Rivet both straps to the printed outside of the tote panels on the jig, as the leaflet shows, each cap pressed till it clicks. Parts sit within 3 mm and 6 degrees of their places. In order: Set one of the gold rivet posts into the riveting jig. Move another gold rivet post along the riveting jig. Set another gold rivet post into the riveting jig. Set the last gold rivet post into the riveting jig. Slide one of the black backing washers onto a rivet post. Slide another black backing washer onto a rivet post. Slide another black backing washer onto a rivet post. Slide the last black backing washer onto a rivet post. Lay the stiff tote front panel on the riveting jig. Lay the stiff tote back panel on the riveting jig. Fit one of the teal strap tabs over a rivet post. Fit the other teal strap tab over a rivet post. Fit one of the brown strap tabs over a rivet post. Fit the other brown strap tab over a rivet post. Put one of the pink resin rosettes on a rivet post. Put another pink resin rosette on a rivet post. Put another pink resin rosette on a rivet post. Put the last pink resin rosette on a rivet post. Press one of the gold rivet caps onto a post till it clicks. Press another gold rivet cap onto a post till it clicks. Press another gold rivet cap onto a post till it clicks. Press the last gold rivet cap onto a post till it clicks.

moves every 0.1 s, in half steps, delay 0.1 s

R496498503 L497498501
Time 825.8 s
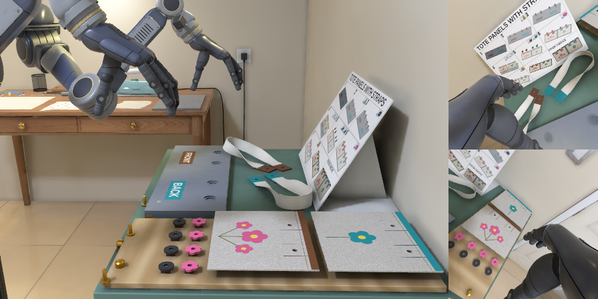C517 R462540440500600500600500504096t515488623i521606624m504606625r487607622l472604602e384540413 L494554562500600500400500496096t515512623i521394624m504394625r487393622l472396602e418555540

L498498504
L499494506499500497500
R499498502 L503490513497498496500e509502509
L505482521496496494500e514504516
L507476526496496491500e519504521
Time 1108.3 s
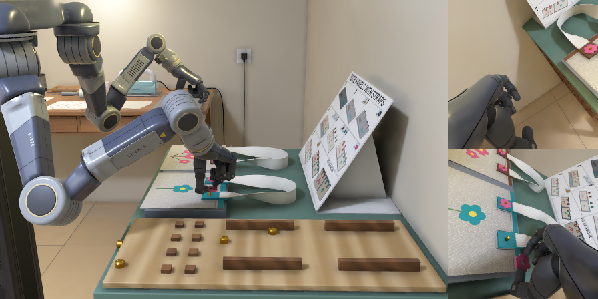C517 R491602502500600499555500584015t518526607i517567608m506544567r490541560l479540555e417590460 L471585653500600500400500506030t516484607i516422608m506456574r490460566l479461560e396591643

R505516549
R502516523
R498508508
hold
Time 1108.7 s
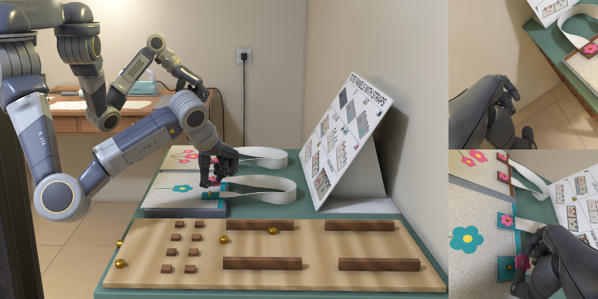C517 R493605514500600499554500584015t518526607i517567608m506544567r490541560l479540555e420590464 L471585653500600500400500506030t516484607i516422608m506456574r490460566l479461560e396591643

hold
hold
Rt499501499m500500501
hold
R497498496
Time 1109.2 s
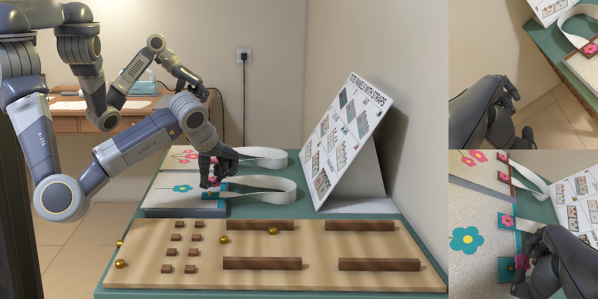C517 R493605515500600500555500584015t518526607i517567608m506544568r490541560l479540555e419591464 L471585653500600500400500506030t516484607i516422608m506456574r490460566l479461560e396591643

hold
R499500497
hold
hold
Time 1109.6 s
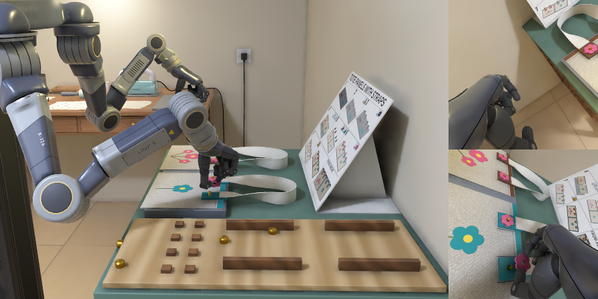C517 R493605515500600500555500584015t517526606i517567608m506544568r490541560l479540555e419591464 L471585653501600500400501506030t516484607i516422608m506456574r490460566l479461560e396591643

R486506497
R475512496500498500500
R482512496
R492510498
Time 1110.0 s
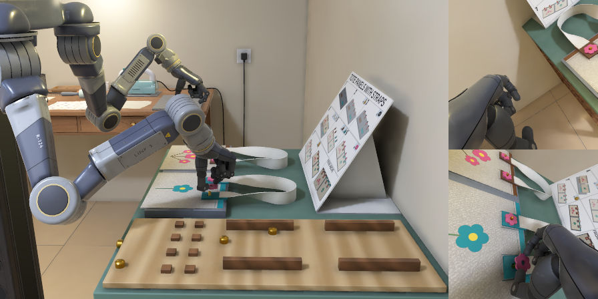C517 R490607514500600500554500584015t517526606i517567608m506544568r490541560l479540555e416592465 L471585653500600500400500506030t516484607i516422608m506456574r490460566l479461560e396591643

R498512499
R500512500
R498510499
R498510499
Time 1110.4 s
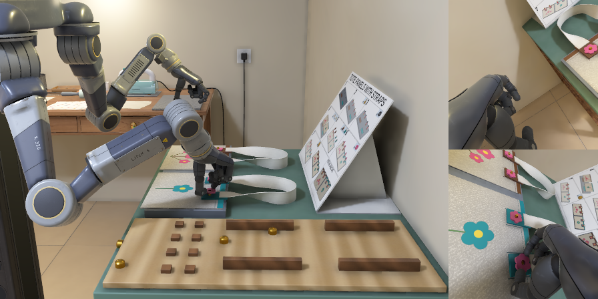C517 R490610514500600500554500584015t517526606i517567608m506544568r490541560l479540555e415593466 L471585653500600500400500506030t516484607i516422608m506456574r490460566l479461560e396591643

Rt500501500i500499500
Rt500499500i500501500
Rt500497500i500502500
Rt500496501i500504500
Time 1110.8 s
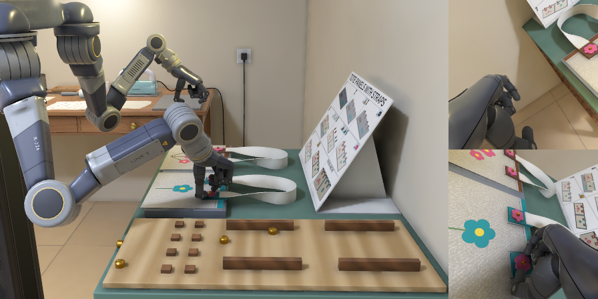C517 R490611514500600500554500584015t517526607i517567608m506544568r490541560l479540555e414594466 L471585653501600500400501506030t516484607i516422608m506456574r490460566l479461560e396591643

Rt499497500i499505500m500500502r500500502l500500502
Rm500500504r500500503l500500503
Rt500500499i500501499m500500504r500500503
Ri500500499m500500503r500500502l500500502
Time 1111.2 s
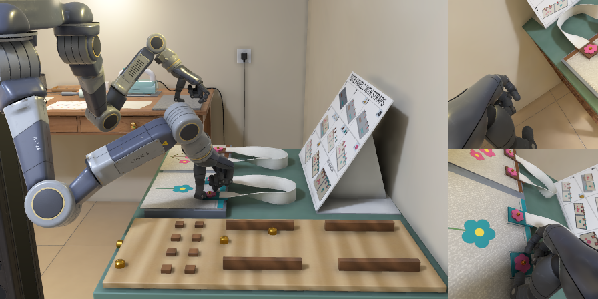C517 R490611514500600500554500584021t516522607i517572608m506543570r490541562l478540556e414594466 L471585653500600500400500506030t516484607i516422608m506456574r490460566l479461560e396591643

Rm500500502r500500502
Rl500500501
Rm500500501r500500502
Rr500499501
R497496496r500499501l501499501
R499476488500502500500
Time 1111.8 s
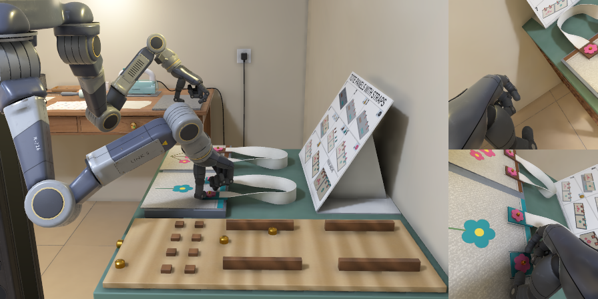C517 R490611514500600500554500584021t517522606i517572607m506543574r490540566l478540559e414594466 L471585653500600500400500506030t516484607i516422608m506456574r490460566l479461560e396591643

R502458474500508500500t500504500i500496500
R506462443500516500500t500502500i500498500e501488476
R513476411500526500500t500504499i500496499m500500497r500500497l500500498e488492474
R515488394500530500500t500499500i500499500m500501500r499500500l500500501e482496478
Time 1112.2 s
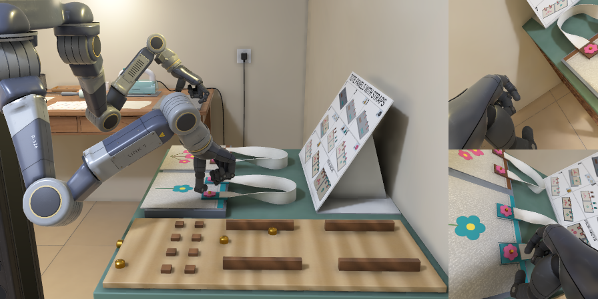C517 R491604505500600500561500579017t517524606i517570607m506543574r490540566l479539559e415592463 L471585653500600500400500506030t516484607i516422608m506456574r490460566l479461560e396591643

R514496391500530500500t500501500i500497500m500500499r500500499l500500499e481498479
R515498394500530500500i500499501m500500502r500500501l500500501e485496481
R515500394500530500500i500498500m500500501e487492482
R515504394500530500500i500501500m500500501r500500501e489492481
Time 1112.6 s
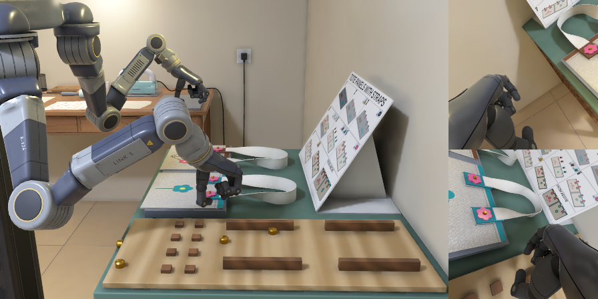C517 R495603481500600500578500562015t517526606i517567608m506544574r490540565l479539559e411591459 L471585653501600500400501506030t516484607i516422608m506456574r490460566l479461560e396591643

R512508399500528500500
R509518428498520499500i500501500
R504524460498512499500
R500518482
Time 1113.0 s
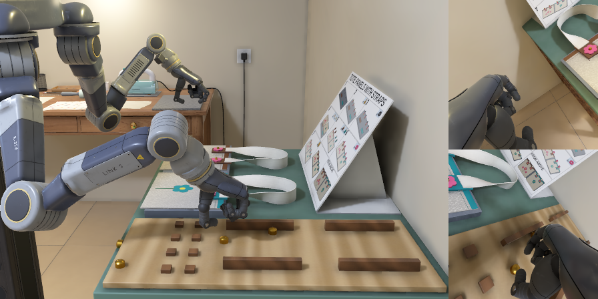C517 R498606462500600500588500547015t517526606i517568608m506544574r490540566l479539559e409590455 L471585653501600500400501506030t516484607i516422608m506456574r490460566l479461560e396591643

hold
hold
hold
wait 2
R498498504
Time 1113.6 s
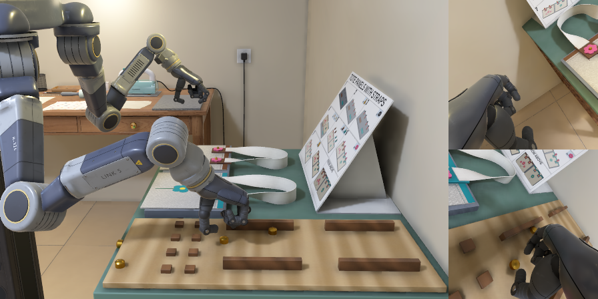C517 R498608461500600500589500546015t517526606i517568608m506544574r490540566l479539559e408590456 L471585653501600500400500506030t516484607i516422608m506456574r490460566l479461560e396591643

hold
hold
hold
R498514499
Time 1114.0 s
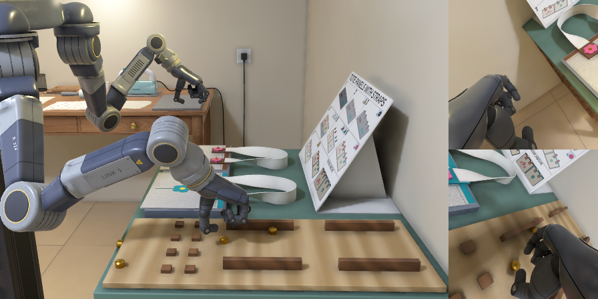C517 R498608461500600500589500546015t517526606i517568608m506544574r490540566l479539559e408591456 L471585653501600500400500506030t516484607i516422608m506456574r490460566l479461560e396591643

R499528497
R499530497
R500524500
R497514501
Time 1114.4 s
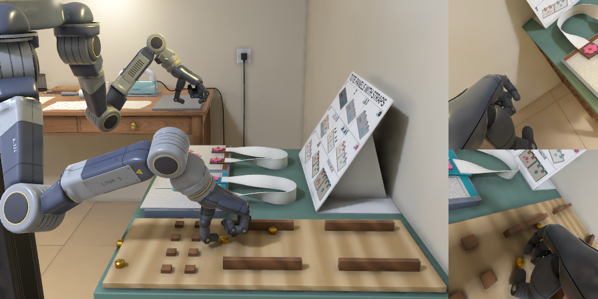C517 R498613461500600500589500546015t517526606i517568608m506544574r490540566l479539559e407592458 L471585653500600500400500506030t516484607i516422608m506456574r490460566l479461560e396591643

R497504501
hold
Rt501504500i501496500
Ri501495500
Ri500495500
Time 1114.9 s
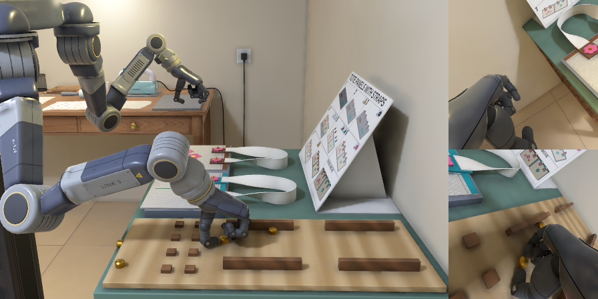C517 R498614461500600500589500546014t517527606i517567608m506544574r490540566l479539559e407593458 L471585653501600500400501506030t516484607i516422608m506456574r490460566l479461560e396591643

Rt500502500i500495500
Rt500502500i500495500
Rt500502500i501495500
Rt500499500i500499499
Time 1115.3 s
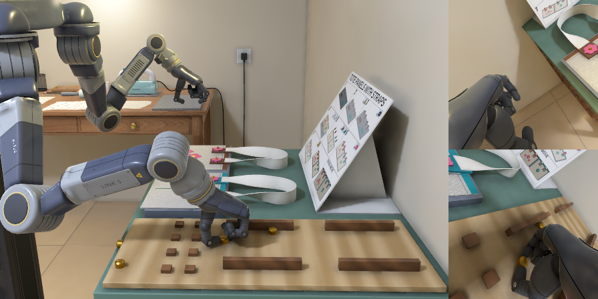C517 R498614461500600500589500546007t518530606i518561608m506544574r490540566l479539559e407593458 L471585653501600500400501506030t516484607i516422608m506456574r490460566l479461560e396591643

Rt500502499i500498498m500500498r500500498l500500499
Rt501505498i501496497m500500497r500500497l501500497
Ri501495498m500500497r500500497
Rt500506498i501493498m500500497r500500497l501501497
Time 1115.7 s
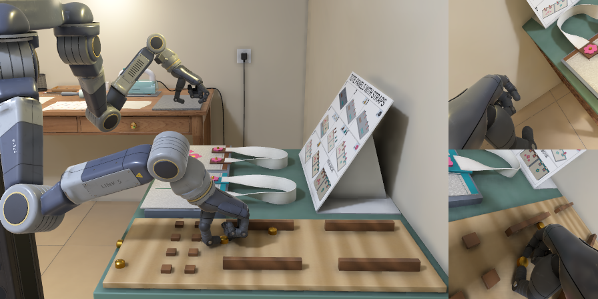C517 R498614461500600500589500546006t518531606i518560607m506544572r490540564l479539558e407592458 L471585653500600500400500506030t516484607i516422608m506456574r490460566l479461560e396591643

Rm500500497r500500497
Ri501493497m500500497r500500497l500500498
Rm500500497r500500497l500500498
hold
